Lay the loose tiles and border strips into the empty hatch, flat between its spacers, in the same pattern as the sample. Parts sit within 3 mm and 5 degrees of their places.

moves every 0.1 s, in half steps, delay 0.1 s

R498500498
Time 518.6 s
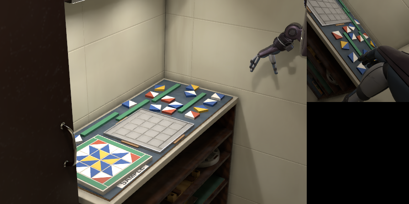C525 R618676712500600500404500529081t513490603i518589604m503590605r489590602l476588586e698640675

hold
Ri501500500r500491501l500498501
Rm501500500r500464495l502480506
Ri502500500m502500500r502446473l505455497
Rr502456456l506448473
Rl504466460
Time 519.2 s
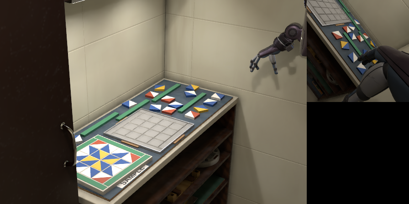C525 R619676712500600500404500529081t513490603i519589604m504590605r489554597l478567591e698640675

hold
Rl500500487
Rr500500498l501500498
R496504499r500500498l500500498
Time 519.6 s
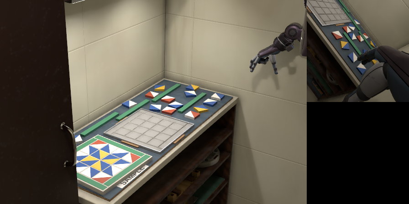C525 R619676712500600500404500529081t513489603i520589604m505590605r491533559l482532552e698640675

R496514499e500514502
R498528498r500500498e500530502
R498542498e500542502
R498552500e500546498
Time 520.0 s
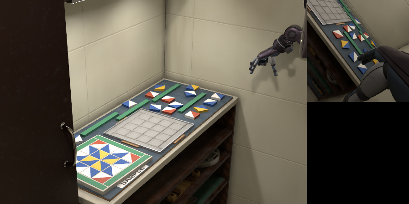C525 R618679712500600500404500529081t513489603i520589604m505590605r491533557l482532551e698643675

R498556500r500500499e498546498
R498550498e500544498
R498544498e500544500
R498542498e500544502
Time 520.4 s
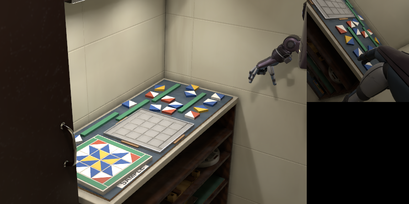C525 R618690712500600500404500529081t513489603i520589604m505590605r491533556l482532550e698652674

R496542497e500546502
R496544497e500546502
R498546500e500546502
R498546500e500546502
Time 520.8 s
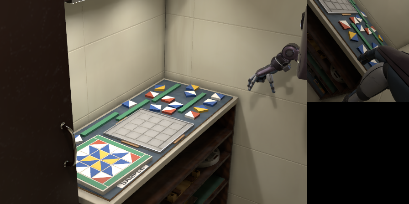C525 R618698712500600500404500529081t513489603i520589604m505590605r491533556l482532550e698661674

R498546500e500546502
R498542498e500544502
R498534498e501542504
R498518498e501528504
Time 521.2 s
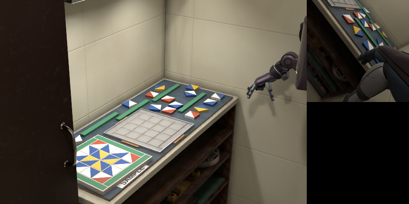C525 R618708712500600500404500529081t513489603i520589604m505590605r491533556l482532550e698670674

hold
hold
hold
hold
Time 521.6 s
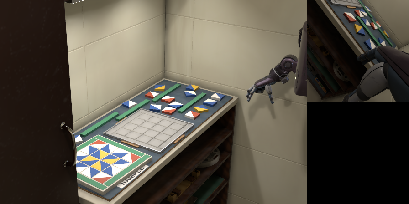C525 R618710712500600500404500529081t513489603i520589604m505590605r491533556l482532550e698674675

hold
B501504500
B505515500
B509530500
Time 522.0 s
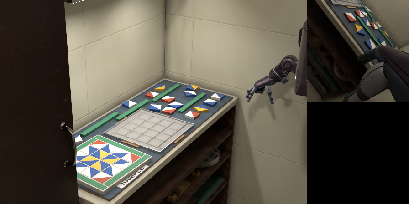C525 R618710712499600500404500529081t513489603i520589604m505590605r491533556l482532550e698674674

B512542500
B514548500
B515548500
B513541500
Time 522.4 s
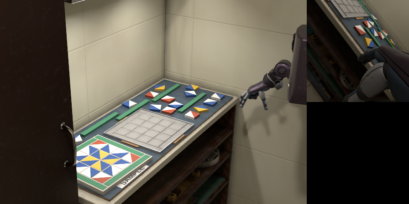C525 R607710694500600500404500529081t513489603i520589604m505590605r491533556l482532550e688674660

B509529500
B504514500
hold
hold
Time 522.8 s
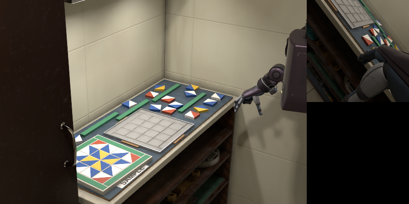C525 R600710685500600500404500529081t513489603i520589604m505590605r491533556l482532550e681674648

R500502502
hold
hold
hold
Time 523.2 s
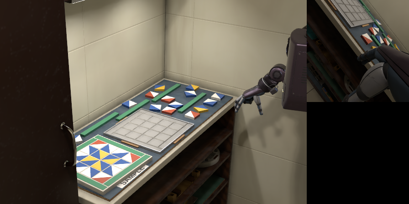C525 R601710686500600500404500529081t513489603i520589604m505590605r491533556l482532550e681674649

hold
R482500513500510500500t500503501i500496501m500496500
R461500529500522500500t500512501i500485501m500488500
R436500551500536500500m500488500e440530548
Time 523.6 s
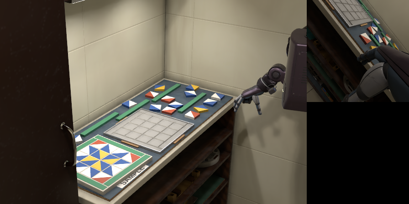C525 R599710688499600500406500533081t513491604i520586605m505587605r491533556l482532550e680675649

R417500569500546500500t500512500i500490500m500488500e428520576
R407498579502554500500t500505500i500501500m500498500r500501499e416512593
R407498579502556500500t500504500i500499500m500496500e408504589
R407498579502556500500t500508500i500495500m500496500l501500499e402496587
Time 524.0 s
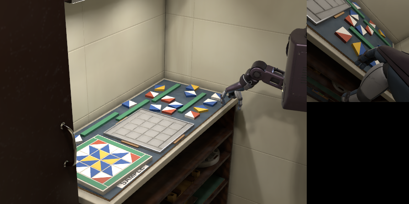C525 R583710702500600500421500562059t513504605i520575606m505576605r491534556l482532550e665680662

R405498579502556500500t500501500i500498500m500497500e395486583
R405498579502554500500t500507500i500498500m500497500e388482572
R409498580504554501500t500497500i500502500m500501500e380486549
R417498569502548500500l500500501e389476542
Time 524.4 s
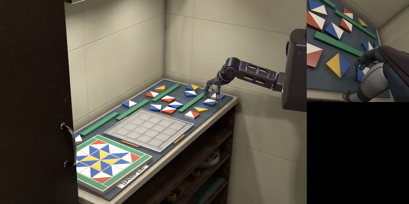C525 R565710719500600500450500587050t513509605i520572606m505572605r491534555l482532550e644678679

R429498556502540500500t500496500i500501500m500501500e408456549
R451498543502530500500e437456543
R471498530502520502500e459468528
R486498514502512502500e478484513
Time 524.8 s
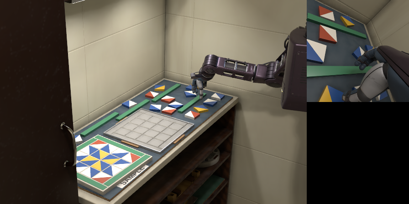C525 R552711730500600501474499597055t513506605i520573606m505573605r491534555l482532550e625671688

R492496503
hold
R498498498500500500500
hold
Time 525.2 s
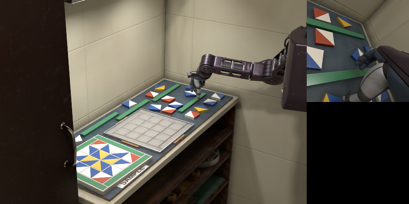C525 R551710731500600502478498597055t513506605i520573606m505573605r491534555l482532550e622669690

hold
R500500498
B503498500
B513494498
B526487496
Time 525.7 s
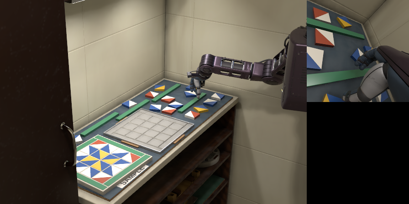C525 R550710731500600502478498597055t513506605i520573606m505573605r491534555l482532550e622669690

B538481495
B546477494
B550475493
B551475493
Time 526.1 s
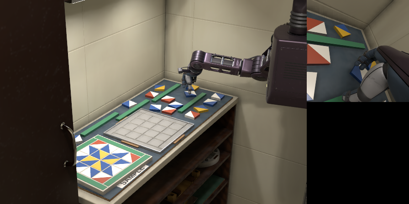C525 R540710745500600501479499598055t513506605i520573606m505573605r491534555l482532550e611669702

B548477494
B539481495
B528486496
B516492498
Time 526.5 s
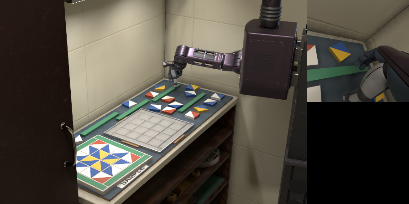C525 R526711763500600501481499598055t513506605i520573606m505573605r491534555l482532550e597669718

hold
hold
hold
hold
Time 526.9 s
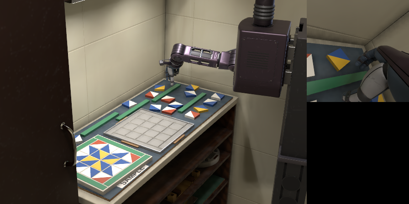C525 R524710765500600502481498598055t513506605i520573606m505573605r491534555l482532550e594669721

hold
hold
hold
hold
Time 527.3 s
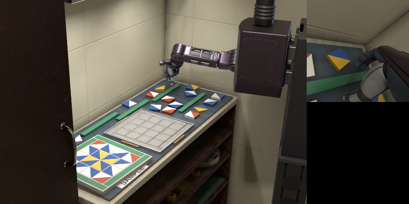C525 R524711766500600501481499598055t513506605i520573606m505573605r491534555l482532550e594669721

R486506512500510500500
R470512528500520500500
R454514540500528500500
R449512545502532500500
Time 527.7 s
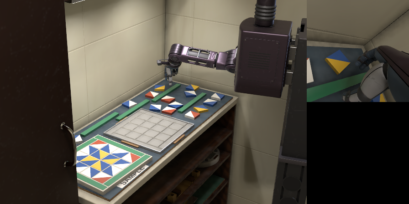C525 R521712768500600501488499599055t513506605i520573606m505573605r491534555l482532550e588669720

R456516538502528500500
R470522524502520500500
R486516510
hold
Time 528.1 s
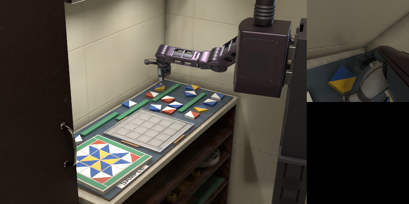C525 R513716776500600501506499600055t513506605i520573606m505573605r491534555l482532550e571666717

hold
hold
hold
hold
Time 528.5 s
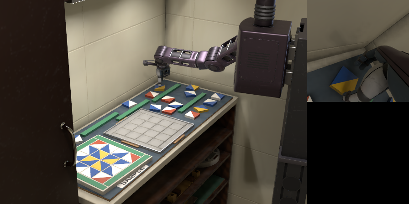C525 R512716777500600502507498600055t513506605i520573606m505573605r491534555l482532550e569665717

R501496496
hold
R503498496
hold
hold
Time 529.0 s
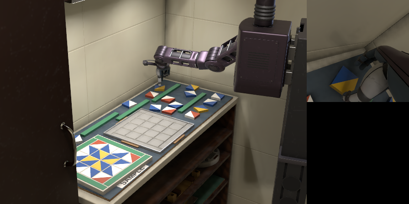C525 R512716776500600502507498600055t513506605i520573606m505573605r491534555l482532550e569666717

hold
R500520498
R498540498
R498536498
R498516498t500505500i500495500m500495500
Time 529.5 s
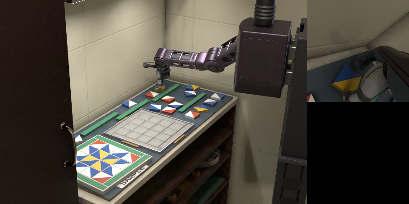C525 R512720776500600501507499600055t513506605i520573606m505573605r491534555l482532550e568666716

Ri500491500
Ri500496500m500495500
Rt500504500i500495500m500495500
Ri500498500m500498500l500500499
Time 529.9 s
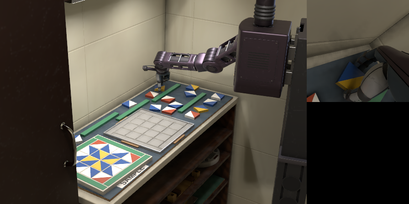C525 R512723776500600502507498600046t513509605i520568606m505568605r491534555l482532550e567666715

Rt501512499i500494499m500495499r500500498l500500498
Rt501521497i499491499m500492498l501500498
Rt501522496i499490498m500491497r500500498l501500498
R502496498t501523495i499488498m500489497r500500498l501501498
R502482498r500500498l501500498
R501466494r500500498l500500498
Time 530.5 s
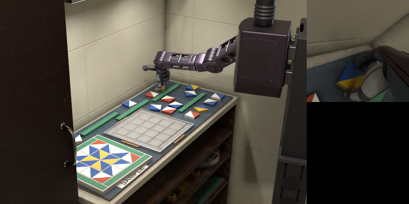C525 R512722776500600502507498600043t512511604i520567605m505567605r492534552l483533547e567666715

R496458473500492500500t502522496r500500498l500500498
R495462451500484500500
R492474442500482500500r500500498l500500498e538516504
R488478446500482502500e536484530
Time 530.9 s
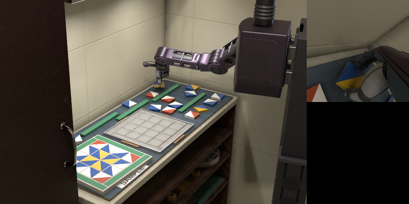C525 R511715770500600502501498600043t512511604i520566605m506567605r492534550l482533545e572668716

R491486450500484500500t502521496r500501498l500501498e535456550
R499492451498486498500e529454547
R501494452498486498500e521460535
R495492449498484500500t502520496i499489498m499490498r500501499l500501499e514464528
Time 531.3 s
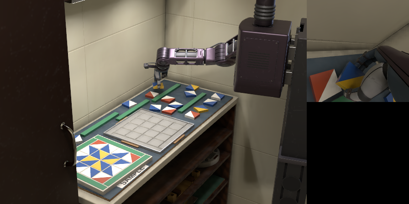C525 R509713761500600502490498599043t513511604i520566605m506567605r492535548l482534543e579663723

R491492424498476500500e512464526
R484496386498464500500e505466523
R484498360498456500500r500501499e495466518
R484500350498454500500i499490499e482468512
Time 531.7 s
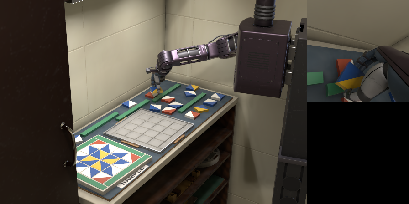C525 R507712743500600502470498596043t513511604i520566605m505566605r492535547l482535543e581656728

R482500352498454500500e465472503
R479500353500452500500e452478495
R480498351500452500500e443480488
R480498351498454500500e434484478
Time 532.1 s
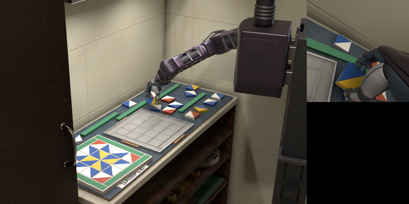C525 R503712714499600502442498581043t513511604i520566605m505566605r492536547l482535542e574651729

R482500362498456500500e431482474
R483506382498462500500e430478469
R489510411500472500500e441478473
R493514440500482500500e459490476
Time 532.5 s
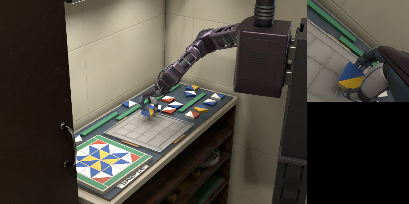C525 R499713688499600501421498561043t513511604i520566605m505566605r492536547l482535542e561648724

R497520465500488500500e480504483
R499526482
R501522492
R501510496
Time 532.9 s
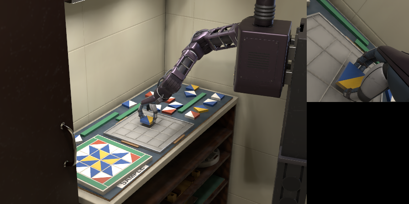C525 R498718682499600501417498556043t513511604i520566605m505566605r492536547l482535542e555648720

hold
hold
R500504500498498500500
R500508500496498499500
R500510500
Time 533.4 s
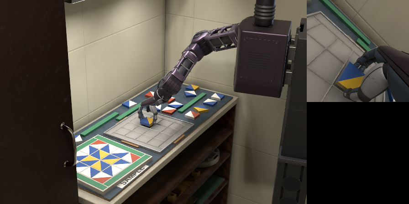C525 R498719682499600501417499555043t513511604i520566605m505566605r492536547l482535542e555649719

R502510498
R502508498
Rt501515498i499492499m500493499
Rt500505500i500497500m500498500
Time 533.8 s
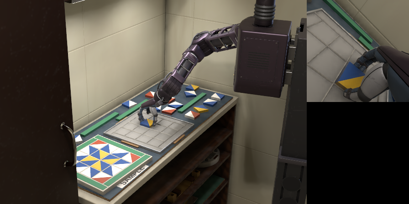C525 R498721682499600499416499555043t513511604i520566605m505566605r492536547l482535542e556650719

Rt500499500i500501500m500501500
Rt500497500i500503500m500504500
Rt500496500i500505500m500505500
hold
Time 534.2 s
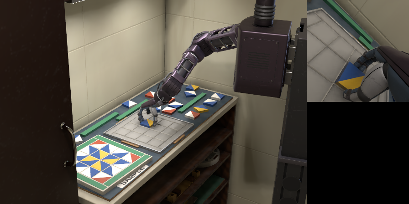C525 R498721682499600499416499555047t513509605i520568606m505568605r492536547l482535542e556650719

Ri500502500m500502500r500500501l500500501
Rr500499504l500499504
R498496498t500499500i500501500m500501500r500499503l500499503
R500482498r500498505l501499505
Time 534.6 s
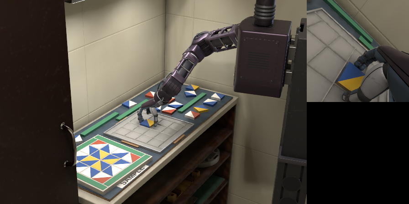C525 R498721682499600499416499555053t513506605i520572606m505572605r492535549l482534545e556650719

R502468500r500500503
R513462520500510500500i500501500r499501503l501499503
R527464547500522500500r500500502e518464529
R547474582502540500500l500500501e524444540
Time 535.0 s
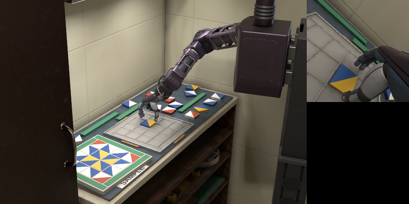C525 R499715685499600499419500559055t513505605i520573606m505573605r492535553l482533549e557647721

R561484608502552500500l500500501e530432543
R569492623500560500500r500499501e542438543
R572496628500562500500e557454541
R572498628500564498500
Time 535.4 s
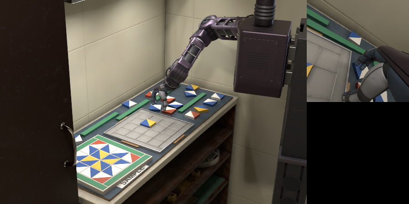C525 R511712706498600500444499583055t513505605i520573606m505573605r492534555l482533550e563636729

R572498626502562498500r500500501
R572500628502562498500
R570500626502562498500e566484522
R570500626500562498500e556482516
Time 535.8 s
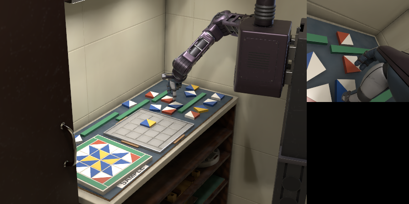C525 R526712732499600501485499599055t513505605i520573606m505573605r492534556l482533550e578632736

R568498625500562498500
R568498625502560498500
R569498623502560498500
R563502610502554500500
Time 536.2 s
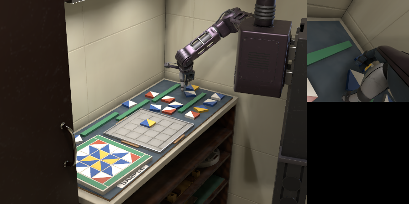C525 R541712758500600501527499596055t513505605i520573606m505573605r492534556l482533550e589630738

R551506592502546500500
R537514566502532500500
R524518540500520500500
R513526520500512498500e481510495
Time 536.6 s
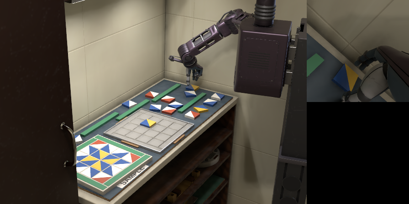C525 R550715775500600501554499584055t513505605i520573606m505573605r492534556l482533550e591631738

R505528509
R502520502
hold
hold
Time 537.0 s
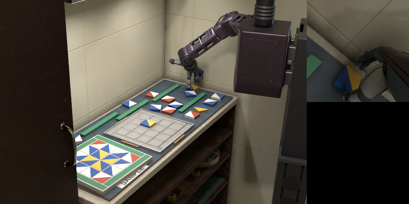C525 R552719777501600501557499582055t513505605i520573606m505573605r492534556l482533550e587633738

hold
R500510498
R498520498
R499518496
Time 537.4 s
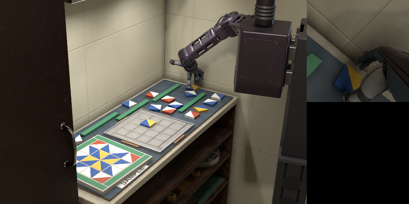C525 R552721777501600501557499582055t513505605i520573606m505573605r492534556l482533550e587634737

R499508496t500505500i500495500m500495500
R500502498i500491500
Ri500496500m500495500
Rt500504500i500495500m500495500
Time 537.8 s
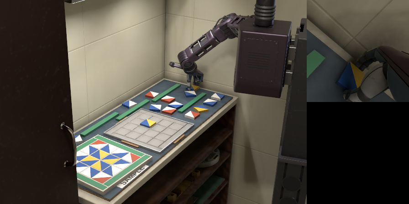C525 R552723777501600501557499582047t513509605i520568606m505569605r492534556l482533550e586635737

Rt500504500i500498500m500498500
Rt500513499i499494499m500495499r500500498l500500499
Rt501521497i499491499m500492498l500500498
Rt501522496i499490498m500491497r500500497l501500498
R500496498t502522496i499488498m500489497l501500498
R500482498r500500498l501500498
R499466494502498502500r500500498l500500498
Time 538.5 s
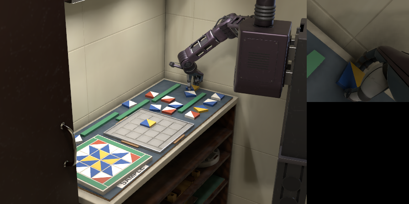C525 R552723777501600501557499582043t513511605i520566605m505567605r492534553l483533548e586635737

R489460476502490502500r500500498l500500498
R475462450500480500500
R456466417500466498500r500500498l500500498
R439470390500454498500e492484501
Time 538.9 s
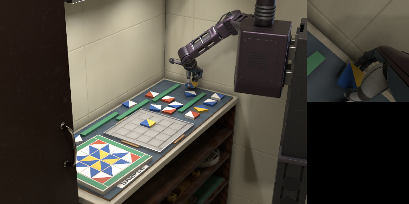C525 R549716773500600501551499586043t513511605i520566605m505566605r492534551l483533545e590631738

R430480374500448500500e474490498
R428492370498446500500r500501498l500501499e462498494
R432500373498448500500e445504488
R430500372498446500500e428498481
